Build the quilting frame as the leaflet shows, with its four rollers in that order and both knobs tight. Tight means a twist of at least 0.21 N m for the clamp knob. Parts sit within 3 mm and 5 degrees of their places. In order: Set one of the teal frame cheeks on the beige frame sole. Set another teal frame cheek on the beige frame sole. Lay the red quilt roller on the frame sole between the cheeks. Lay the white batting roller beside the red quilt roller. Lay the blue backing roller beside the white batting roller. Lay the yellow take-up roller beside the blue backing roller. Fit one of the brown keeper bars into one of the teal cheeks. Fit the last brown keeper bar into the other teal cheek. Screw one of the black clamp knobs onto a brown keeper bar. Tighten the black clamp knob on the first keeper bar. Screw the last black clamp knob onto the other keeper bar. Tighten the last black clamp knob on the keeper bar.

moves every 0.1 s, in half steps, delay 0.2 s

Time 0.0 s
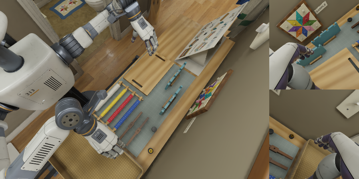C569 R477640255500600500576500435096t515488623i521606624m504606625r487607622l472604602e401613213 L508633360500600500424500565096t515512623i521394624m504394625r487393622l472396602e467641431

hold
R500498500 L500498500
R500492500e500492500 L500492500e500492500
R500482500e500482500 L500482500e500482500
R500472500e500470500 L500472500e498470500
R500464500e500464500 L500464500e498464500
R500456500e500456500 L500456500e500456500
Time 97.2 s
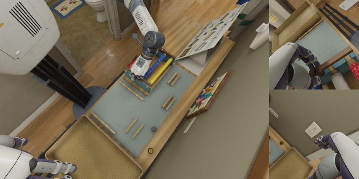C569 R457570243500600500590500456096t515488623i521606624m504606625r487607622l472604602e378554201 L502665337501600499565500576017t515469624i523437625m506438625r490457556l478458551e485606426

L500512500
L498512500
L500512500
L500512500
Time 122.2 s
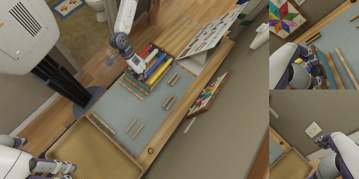C569 R457570244500600500590500456096t515488623i521606624m504606625r487607622l472604602e378554201 L501666337500600501432499573022t516471624i524435625m506435625r490459558l479461553e499572424

L500500500498572502500
L500500500500558502500r499499499l500499499e517446454
L500500500500536502500e510474472
L500500500498522500500e504492488
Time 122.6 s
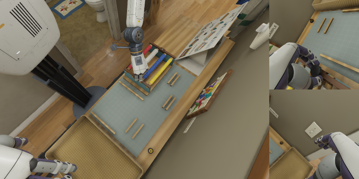C569 R457570243500600500590500456096t515488623i521606624m504606625r487607622l472604602e378554201 L501666337500600500479500598022t515471624i524435625m506434625r490458556l478460552e501561420

L500500502498516500500e502498494
L502500500500514500500e500502500
L502500498500514498500e498506504
L502500498500514498500e498510504
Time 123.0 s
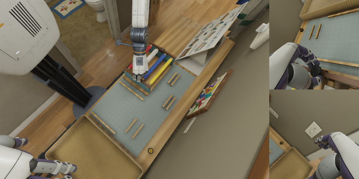C569 R457570244500600500590500456096t515488623i521606624m504606625r487607622l472604602e378554201 L501666337499600500500500600022t515471624i524435625m506434625r490457556l478459551e502557416

L500500498500516500500e498514508
L498500498500516502500
L498500498498516500500
L500500500498514500500
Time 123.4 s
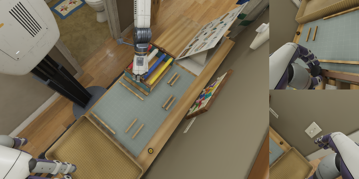C569 R457570243500600500590500456096t515488623i521606624m504606625r487607622l472604602e378554201 L501666337500600501508499600022t516471624i524435625m506435625r490457556l478459551e502558417

L500500500498514500500
L500500500500514500500
L500500498500516500500
L500500498500514500500
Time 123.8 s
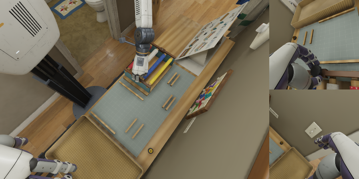C569 R457570244500600500590500456096t515488623i521606624m504606625r487607622l472604602e378554201 L501666337500600500520500598022t516471624i524435625m506435625r490457556l478459551e500566422

L500500500498514500500
L500500500498514500500
L500500500500536500500
L500500498500570500500
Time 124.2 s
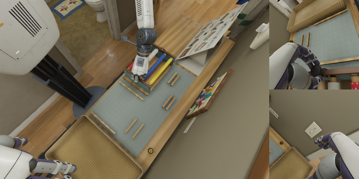C569 R457570243500600500590500456096t515488623i521606624m504606625r487607622l472604602e378554201 L501666337500600500528500596022t516471624i524435625m506435625r490457556l478459551e499568423

L498500498500596502500
L498500498500610502500e525526426
L498500498500620500500
L500500498500624500500e526508396
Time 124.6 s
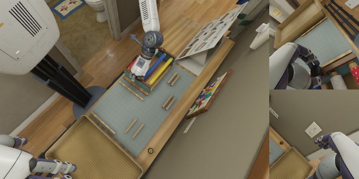C569 R457570244500600500590500456096t515488623i521606624m504606625r487607622l472604602e378554201 L501666337500600500572500570022t516471624i524435625m506434625r490457556l478459551e502576415

L500500500500624500500
L500500500500624500500e516494394
L498500500500624500500
L498500500502626500500e505484410
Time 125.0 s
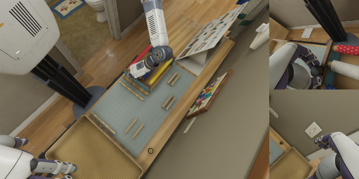C569 R457570243500600500590500456096t515488623i521606624m504606625r487607622l472604602e378554201 L501666337500600499600500502022t515471624i524435625m506434626r490457556l478459551e506577400

L500500502502622498500
L500500502502624498500e499478438
L500500502500618498500
L500500502500598498500e499470464
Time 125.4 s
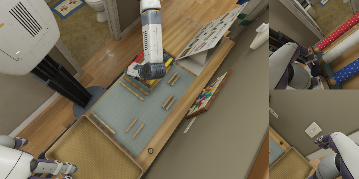C569 R457570243500600500590500456096t515488623i521606624m504606625r487607622l472604602e378554201 L501666336499600499567500426022t516471624i524435625m506435625r490457556l478459551e507575383

L500500502500570498500t499482495i498508498l500499500
L500500502500536498500
hold
L500500502500502500500
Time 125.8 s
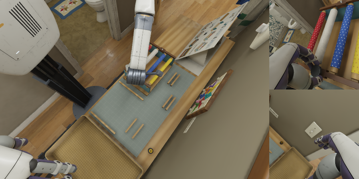C569 R457571243500600500590500456096t515488623i521606624m504606625r487607622l472604602e378554201 L501666336499600500505500400022t516472624i524435625m506435625r490457556l478459551e507570375

hold
Lt499484495m500508497
Lt499493498i500503499m500504499
L500500500500498500500t500501500i500499500m500499500
L500500500500486500500t500502500i500497500m500497500
L500500500500468500500t500504500i500495500m500495500
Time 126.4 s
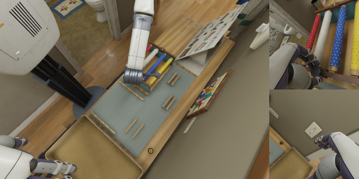C569 R457570243500600500590500456096t515488623i521606624m504606625r487607622l472604602e378554201 L501666337499600500499500400023t516472625i523435625m506435625r489457556l478458551e507570375

L500500500500438500500t500510500i500489500m500490500r500501502l500501501
L500500500500408500500i500492500m500492500r500502506l501502504e500524530
L500500500500388500500t499505500i500496500r500500505l501503504
L502500502500384500500r500501503l501501504e501520556
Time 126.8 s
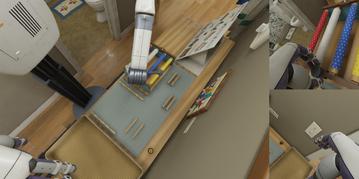C569 R457570243500600500590500456096t515488623i521606624m504606625r487607622l472604602e378554201 L501666336499600500521500402034t516477625i524428625m506429626r490458556l477458551e507572377

L502502502500382500500m501500500r500500502l500500503e501514562
L500500502500384500500r500500502l500500503
L500500500500384500500r500500502e493506586
L500500500500382500500r500500502l501500502
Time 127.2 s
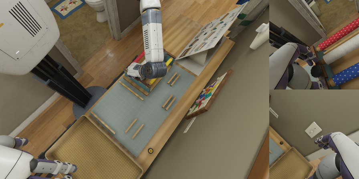C569 R457571243500600500590500456096t515488623i521606624m504606625r487607622l472604602e378554201 L501666337500600500590500457044t515483625i524424625m506424626r490459562l478460557e507577391

L500500500498380500500r500500502e481500602
L498500502498382500500r500500502l501500501
L500498502498382500500e471484600
L498500500498382498500r500501501
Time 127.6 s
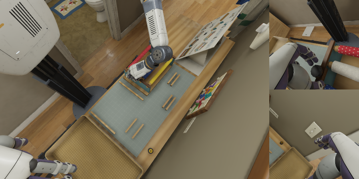C569 R457570243500600500590500456096t515488623i521606624m504606625r487607622l472604602e378554201 L501666336500600501596500527044t515482625i524424625m507424626r490459564l478461559e505577405

L498498498498402498500e479470560
L498498498498428500500
L500498498498446500500
L500502500500452498500
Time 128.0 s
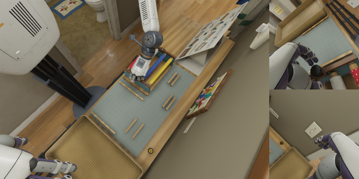C569 R457570244500600500590500456096t515488623i521606624m504606625r487607622l472604602e378554201 L501666337499600501549500587044t515482625i524424625m507424626r490460566l479461559e500573422

Re500500500 L500500500500454498500e512444480
L500498500500460500500e514444472
L496498498500468502500
L494500498500474502500
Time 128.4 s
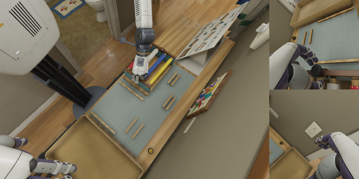C569 R457570243500600500590500456096t515488623i521606624m504606625r487607622l472604602e378554201 L502666337500600500515500599044t515482625i524424625m507424626r490460566l479461559e500566422

L498500500500474500500
L502502504500474500500
L504500504500474498500
L502500500500474500500
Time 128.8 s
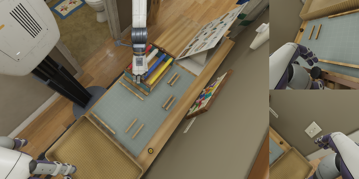C569 R457571243500600500590500456096t515488623i521606624m504606625r487607622l472604602e378554201 L501666336499600500494500600044t515482625i524424625m507424626r490460566l479461559e499566424

L502500500500474500500
L500500498500474500500
L498500500500458500500
L500500502502432500500
